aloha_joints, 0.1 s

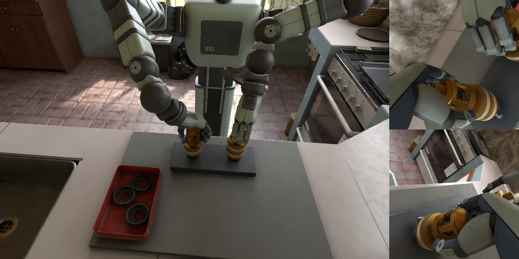R joints 123 16 33 81 1 -60 -106, 504 -68 112, 0 0 -100, -44 90 0, 41, tips 13 12 105, 17 66 106, 3 66 105, -11 67 102. L joints 126 24 65 115 59 10 -14, 499 63 138, -1 0 -100, -97 23 1, 43, tips 13 -12 104, 18 -68 105, 4 -67 105, -11 -66 102. Torso joints 781. Base. Camera 994 -29 610, -73 -5 -69, -8 100 1
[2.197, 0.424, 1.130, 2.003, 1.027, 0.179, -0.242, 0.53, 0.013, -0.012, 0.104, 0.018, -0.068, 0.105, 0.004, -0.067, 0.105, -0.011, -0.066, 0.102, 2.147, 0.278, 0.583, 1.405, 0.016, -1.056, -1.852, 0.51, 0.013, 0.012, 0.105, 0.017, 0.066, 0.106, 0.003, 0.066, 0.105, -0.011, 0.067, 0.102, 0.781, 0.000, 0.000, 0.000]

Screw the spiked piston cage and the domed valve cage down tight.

[2.219, 0.249, 1.127, 1.947, 1.219, 0.152, 0.180, 0.49, 0.013, -0.017, 0.104, 0.017, -0.069, 0.105, 0.004, -0.068, 0.105, -0.010, -0.061, 0.102, 2.102, 0.161, 0.522, 1.245, -0.079, -1.296, -2.033, 0.28, 0.013, 0.017, 0.105, 0.018, 0.062, 0.106, 0.003, 0.061, 0.105, -0.011, 0.062, 0.102, 0.781, 0.000, 0.000, 0.000]
